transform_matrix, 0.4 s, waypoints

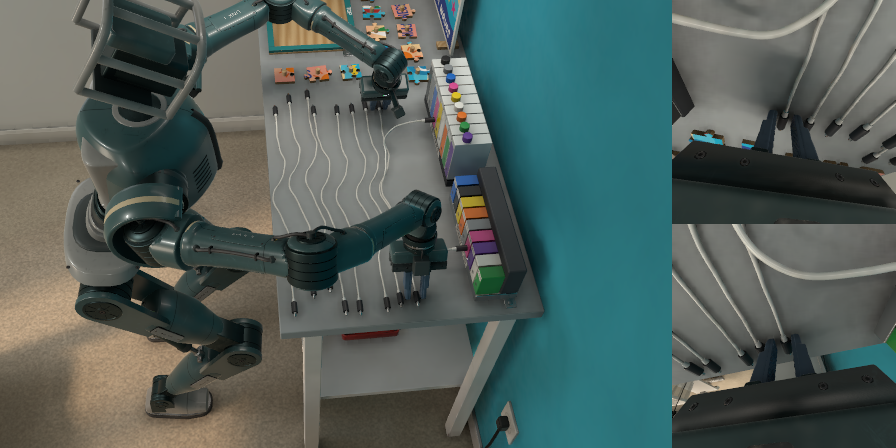R 549 -262 15, -1 -35 -94, 100 -2 0, 21. L 550 284 15, 0 34 -94, -100 -2 0, 21. Base. Camera 260 -1014 1348, 9 57 -81, 99 -11 3
right matrix: 0.021 1.000 -0.008 0.549 0.937 -0.022 -0.348 -0.262 -0.348 0.000 -0.937 0.015; gripper: 0.021
left matrix: 0.018 -1.000 -0.003 0.550 -0.941 -0.018 0.339 0.284 -0.339 -0.003 -0.941 0.015; gripper: 0.021
base: 0.000 0.000 0.000

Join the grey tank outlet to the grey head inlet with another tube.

right matrix: 0.019 1.000 -0.009 0.549 0.937 -0.021 -0.348 -0.262 -0.348 -0.002 -0.938 0.013; gripper: 0.002
left matrix: 0.017 -1.000 -0.006 0.550 -0.941 -0.018 0.338 0.284 -0.339 0.000 -0.941 0.014; gripper: 0.001
